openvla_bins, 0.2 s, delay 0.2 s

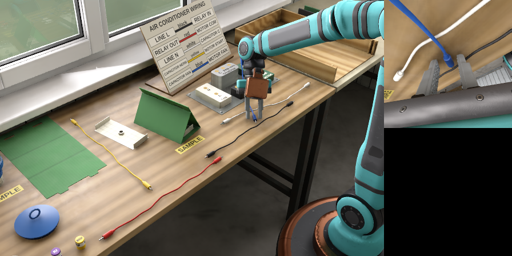R 211 -44 1502, 2 99 12, 100 -2 2, 31. Base. Camera 885, 0 -80 -60

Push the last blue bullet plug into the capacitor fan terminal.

128 115 126 133 138 135 71 128 128 128
